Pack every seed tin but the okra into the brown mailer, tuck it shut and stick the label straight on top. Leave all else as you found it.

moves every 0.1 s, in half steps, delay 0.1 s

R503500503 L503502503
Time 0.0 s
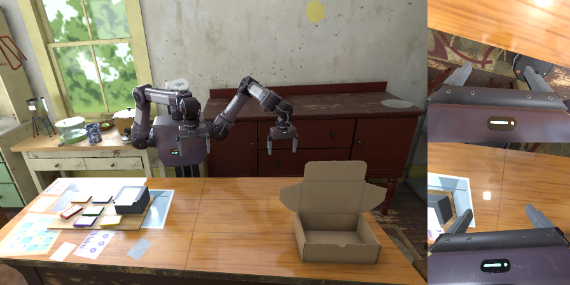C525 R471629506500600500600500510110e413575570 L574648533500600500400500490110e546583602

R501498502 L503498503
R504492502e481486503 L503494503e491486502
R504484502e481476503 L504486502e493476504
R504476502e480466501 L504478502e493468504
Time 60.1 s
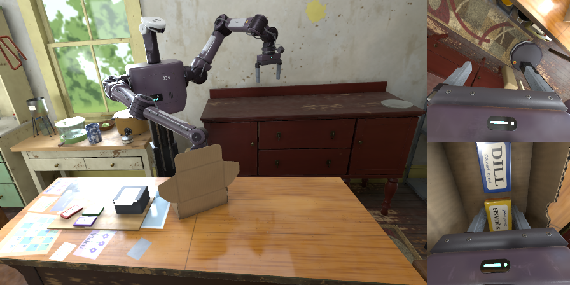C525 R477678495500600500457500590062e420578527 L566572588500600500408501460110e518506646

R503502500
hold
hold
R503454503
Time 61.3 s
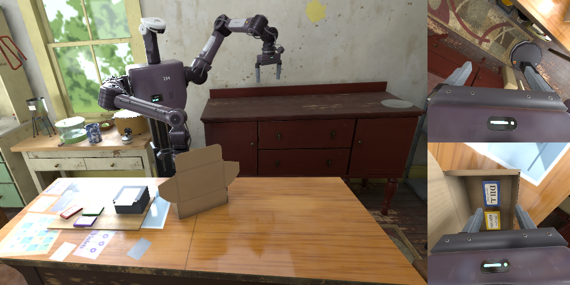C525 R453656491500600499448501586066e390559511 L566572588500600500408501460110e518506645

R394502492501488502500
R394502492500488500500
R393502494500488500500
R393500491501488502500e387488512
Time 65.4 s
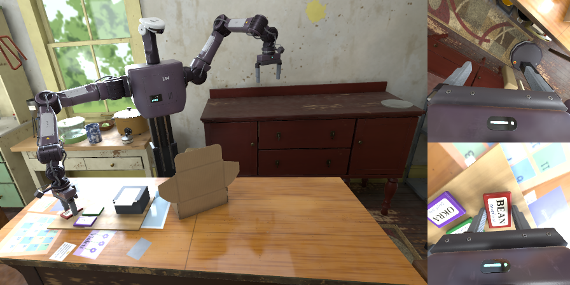C525 R331680479500600500414500551051e312568539 L566572588500600500408501460110e518506645

R502500506500502500490
R504500505500500500490
hold
hold
R501500504
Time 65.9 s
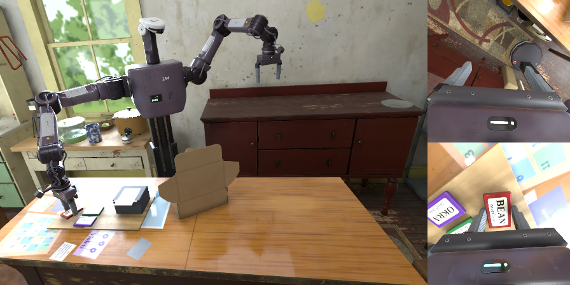C525 R331680479500600500414500551051e312568539 L566572588500600500408501460110e518506645

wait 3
R502454506
R504410505
R514402507
R529416510
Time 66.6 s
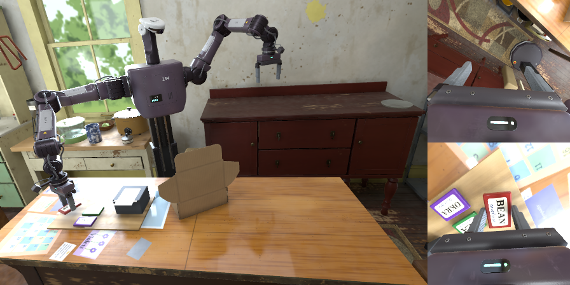C525 R331670478500600500414500551051e309567543 L566572588500600501408501460110e518506645

R553440507501506502500
R576464507501512502500
R595484507501514502500
R607494509500514500500
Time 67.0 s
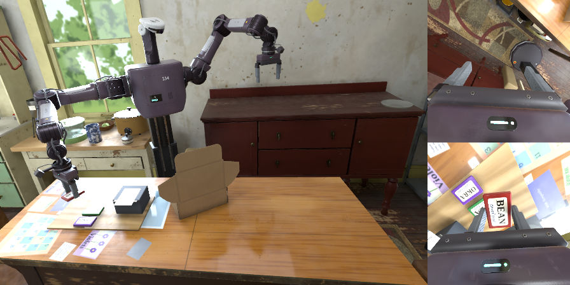C525 R341656480500600500417500555051e310565542 L566572588500600500408501460110e518507644

R610500512500514500500
R610500512502514499500
R608500511502512499500e544490453
R608498511500512500500e548488454
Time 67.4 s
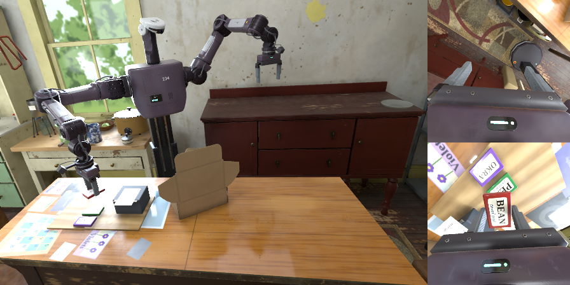C525 R367656481500600500424499565051e322563529 L566572588500600501408501460110e518506645

R608500511500514500500
R610500509500514500500
R610500509500514500500
R610500509499514498500e563502466
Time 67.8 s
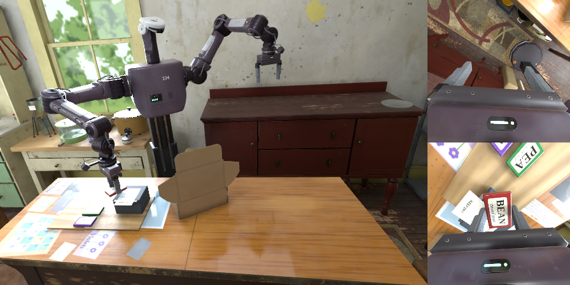C525 R388656483499600501430499571051e333562520 L566572588500600500408501460110e518506645

R608500511499514498500e571488469
R607500509500514500500e576486472
R607500509500514500500
R608500511500514500500
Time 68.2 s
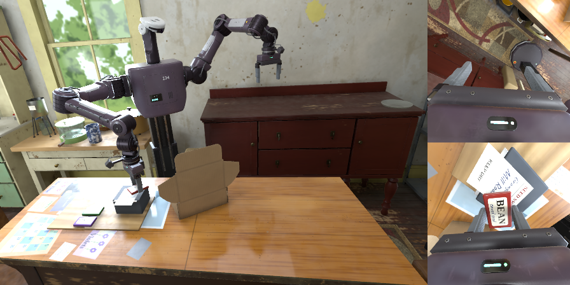C525 R414656484500600501439499579051e357560510 L566572588500600500408501460110e518506645

R608500511500514500500e578496490
R607500509499514498500e583490496
R609498508497512500500
R607500509500512500500
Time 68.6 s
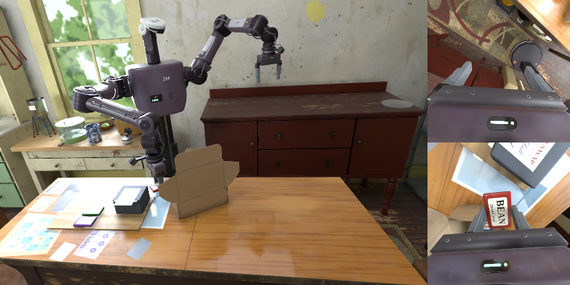C525 R435656486500600501447499585051e374559509 L566572588500600501408501460110e518506645

R607502509500514500500
R601500509499514498500
R562502508
R521500503
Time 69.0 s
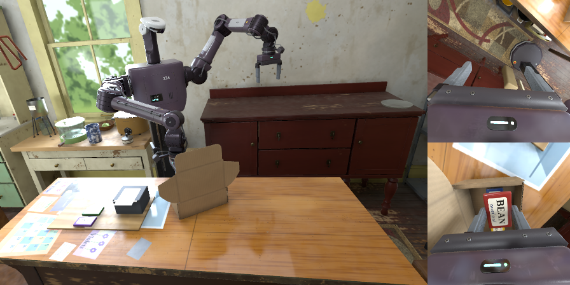C525 R458656487500600501456499590051e396562513 L566572588500600500408501460110e518506645

hold
R498500501500500500500
hold
R503502503
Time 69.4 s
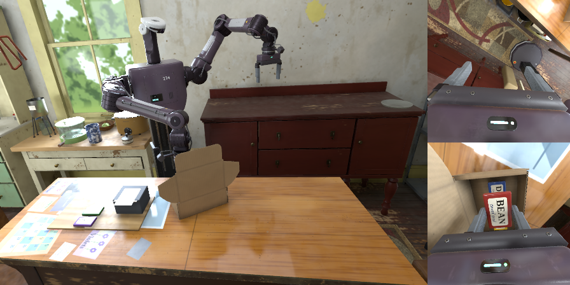C525 R460656487500600500457500590051e399563513 L565571588501600500408501460110e518506645

hold
hold
R501500502
R502500499
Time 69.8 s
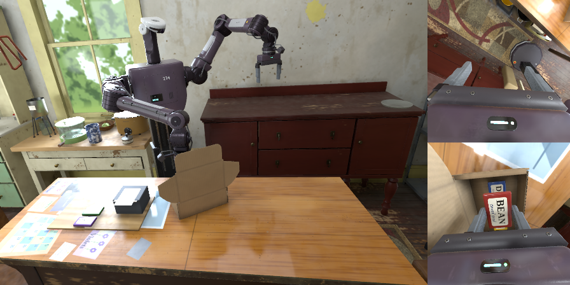C525 R461656487500600500456500590051e399563513 L566572588500600500408500460110e518506645

hold
hold
R503502503
hold
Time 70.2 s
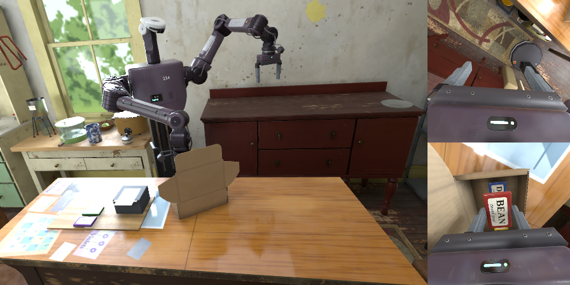C525 R461656487500600500456500590051e399563513 L566572588500600500408501460110e518506645

R501520502
R500552500
R497574500
R499580498
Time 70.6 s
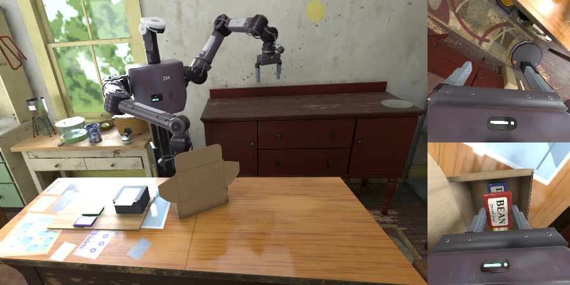C525 R460663487500600501456499590051e400566514 L566572588500600500408501460110e518506645

R500570500497502500500
R501554502
R503534503
R503516503
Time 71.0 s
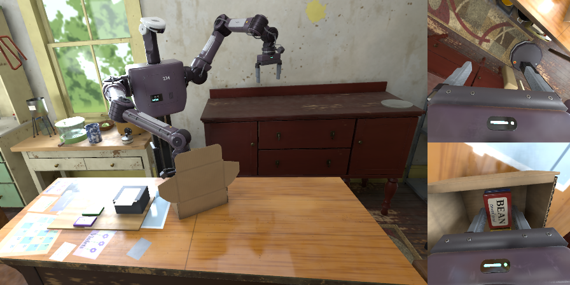C525 R460677486500600500457500590051e402575515 L566572588500600500408501460110e518506645

R503506503500500500511
R501502502
hold
hold
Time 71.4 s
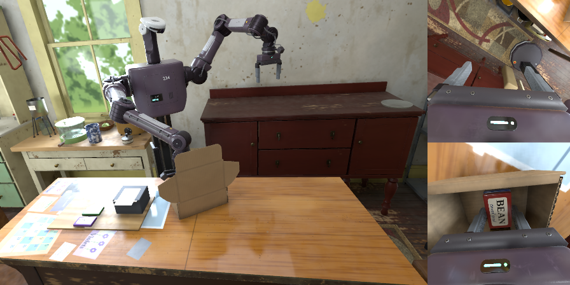C525 R460678487500600500457500590056e403576516 L566572588500600500408501460110e518506645

hold
hold
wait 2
R501456502e474466485
R501412502500498500532
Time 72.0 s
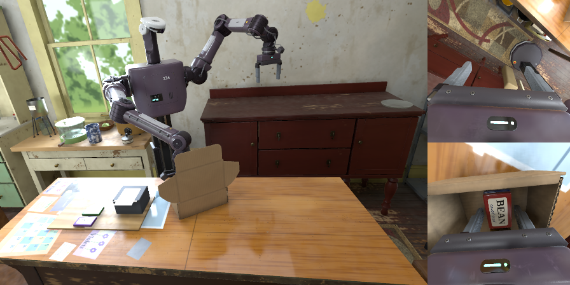C525 R460678487500600500457500590062e403576516 L566572588500600500408501460110e518506645

R496400501
R483414504500496500500
R450446500500486500500
R420478495501476502500
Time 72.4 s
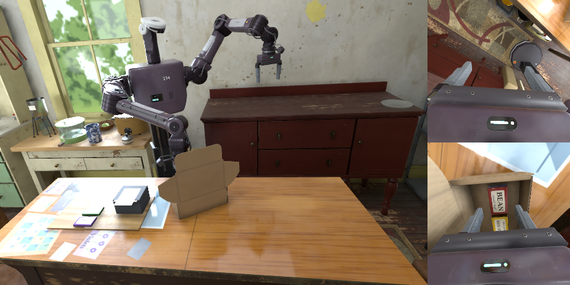C525 R457657486500600499454501589080e392562511 L566572588500600500408500460110e518506645

R400498493501470502500
R397500493500468500500e386482489
R397502495500470500500e391480498
R398500497500470500500
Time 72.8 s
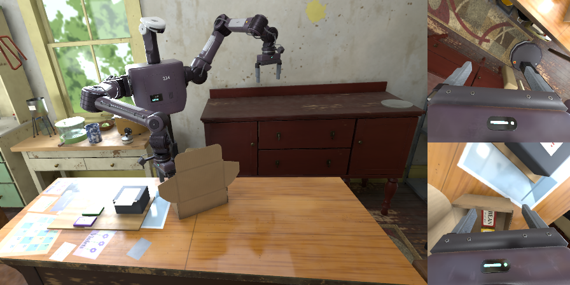C525 R435656484500600499436501576094e372557509 L565572587500600501408501460110e518506646

R398500497501470502500
R398500494501470502500
R398502494500470500500
R397500495500470500500
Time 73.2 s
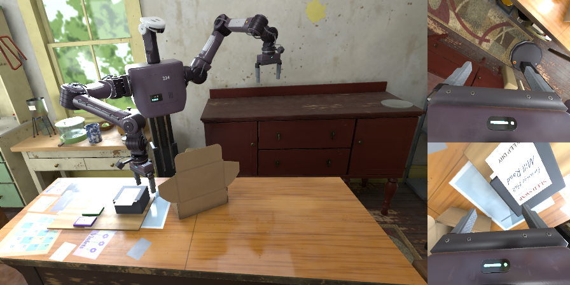C525 R415656483500600500421500562094e356556511 L566572588500600500408500460110e518506645

R397500495500470500500e410494536
R397500495501470502500
R400500496501470502500
R398500494498470501500e419522547
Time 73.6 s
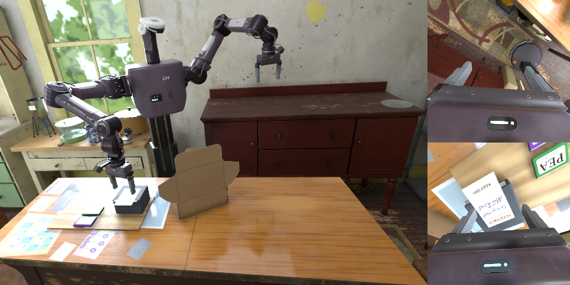C525 R392656481500600500409500542094e338554518 L566572588500600500408501460110e518506645

R397500493498470501500e419528553
R397502495500470500500e433522551
R397502495500468500500e443514550
R405500496500470500500e452518546
